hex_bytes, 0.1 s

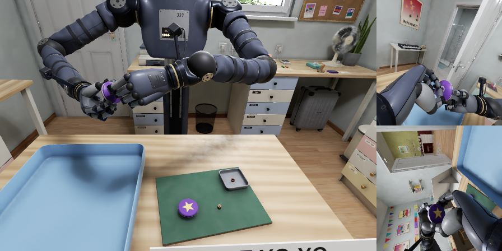R -187 198 464, 83 -50 -26, 8 56 -82, 48, tips 15 18 124, 22 82 128, 7 80 125, -10 43 56, -22 42 51. L -172 190 452, -83 49 26, 40 21 89, 0, tips 18 -33 107, 19 -53 107, 7 -45 63, -10 -43 56, -22 -42 51. Base. Camera 504, 2 52 85, 100 -4 0

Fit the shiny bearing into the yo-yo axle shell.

800800800800800800A6880080080080080080080080080080080080080080080080280081A800800800FFF800800800800800800800800800800800800800800800800800800
